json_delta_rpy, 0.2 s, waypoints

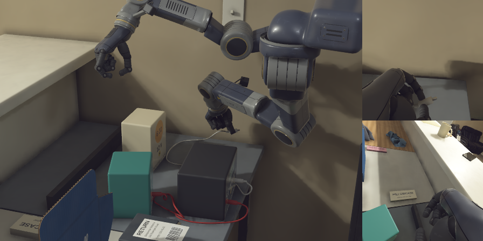R 575 188 341, -22 10 -97, 42 91 0, 10, tips 18 29 107, 18 65 108, 6 44 74, -10 40 66, -22 39 60. L 409 -191 71, -36 -15 -92, -67 72 15, 1, tips 18 -34 106, 20 -55 108, 7 -45 62, -10 -43 56, -22 -42 51. Base. Camera -329 1319 831, 48 -78 -39, -85 -53 0

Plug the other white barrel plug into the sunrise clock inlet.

{"right": {"position": {"x": 0.3, "y": 0.0, "z": -0.1}, "thumb": {"thumb_x": -0.5, "thumb_y": -0.3, "thumb_z": 0.7}, "index": {"index_x": -0.1, "index_y": 0.1, "index_z": 0.0}, "middle": {"middle_x": -0.1, "middle_y": 0.0, "middle_z": 0.1}, "ring": {"ring_x": 0.0, "ring_y": 0.0, "ring_z": 0.1}, "little": {"little_x": 0.1, "little_y": 0.0, "little_z": 0.1}}, "left": {"position": {"x": 6.4, "y": 9.6, "z": 5.5}, "rotation": {"roll": 1.6, "pitch": 1.4, "yaw": 8.5}, "grip": 0.00, "thumb": {"thumb_x": 1.2, "thumb_y": -8.1, "thumb_z": -4.0}, "index": {"index_x": 0.2, "index_y": 7.8, "index_z": -4.5}, "middle": {"middle_x": 0.0, "middle_y": 0.0, "middle_z": -0.1}, "ring": {"ring_x": -0.1, "ring_y": -0.2, "ring_z": -0.1}, "little": {"little_x": 0.6, "little_y": 0.4, "little_z": 0.0}}, "base": {"forward": 0.1, "left": 0.0, "turn_left": 0.0}}
